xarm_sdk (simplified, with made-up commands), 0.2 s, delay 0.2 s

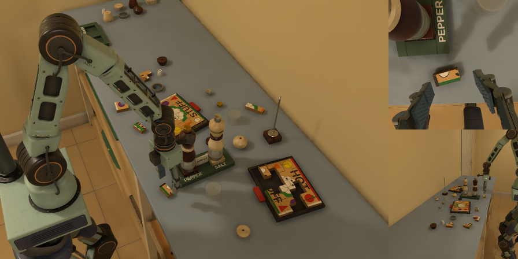R 369 -52 77, 2 1 -100, 22 -98 -1, 68. Base. Camera 97 -806 1135, 30 63 -72, 90 -43 0
arm.set_servo_cartesian([369.4, -51.6, 77.4, -179.7, -1.2, 12.7])
arm.set_gripper_position(417)
base.move(0.0, 0.0, 0.0)

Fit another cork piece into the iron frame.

arm.set_servo_cartesian([360.1, -38.7, 75.7, -180.0, -0.2, 13.4])
